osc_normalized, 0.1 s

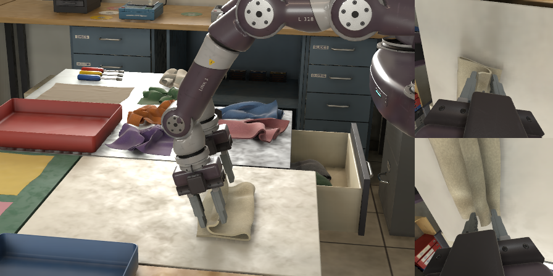R 466 -103 834, -32 -1 -95, 95 0 -32, 33. L 464 105 835, -31 0 -95, 95 0 -31, 33. Base. Camera 343 1312 1456, 10 -93 -34, -99 -12 2

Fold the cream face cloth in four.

[0.029, 0.004, 0.002, 0.000, 0.000, 0.000, -0.07, 0.030, -0.004, -0.003, 0.000, 0.000, 0.000, -0.07, 0.000, 0.000, 0.000]
